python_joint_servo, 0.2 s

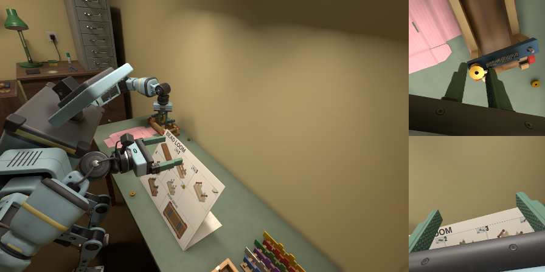R joints 34 95 34 133 65 -38 -130, 505 -313 383, 94 35 -7, 35 -94 -3, 110. L joints 142 58 -98 99 -79 96 125, 521 340 120, -1 -1 -100, 99 -11 -1, 28. Torso joints 299. Base. Camera 459 -808 770, 25 80 -55, 97 -23 11
right.servo_j([0.590, 1.653, 0.592, 2.319, 1.139, -0.656, -2.266])
right.gripper.move(0.110)
left.servo_j([2.486, 1.019, -1.718, 1.735, -1.370, 1.668, 2.175])
left.gripper.move(0.028)
torso.move(0.299)
base.move(0.000, 0.000, 0.000)

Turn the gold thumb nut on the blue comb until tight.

right.servo_j([0.590, 1.654, 0.593, 2.318, 1.139, -0.656, -2.266])
left.servo_j([2.515, 1.014, -1.758, 1.733, -1.358, 1.653, 2.652])
